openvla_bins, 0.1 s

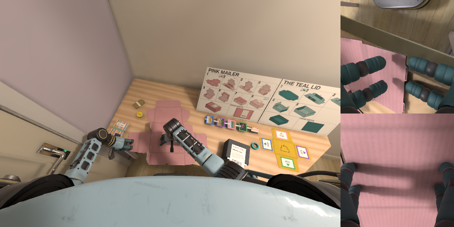R 10 175 777, 0 50 87, -100 -1 0, 112, tips 19 -66 131, 19 66 131, -19 66 131, -19 -66 131. L -254 209 770, 42 46 78, -91 20 37, 24, tips 19 20 109, 19 -21 109, -19 -21 109, -19 19 109. Base. Head 0 60. Camera 775, 0 -50 -87

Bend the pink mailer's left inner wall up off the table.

128 128 128 128 128 128 230 128 128 128 128 128 128 128 128 128 128 128 128 131 128 128 128 128 128 57 128 128 128 128 128 128 128 128 128 128 128 128 128 128 128 128 128
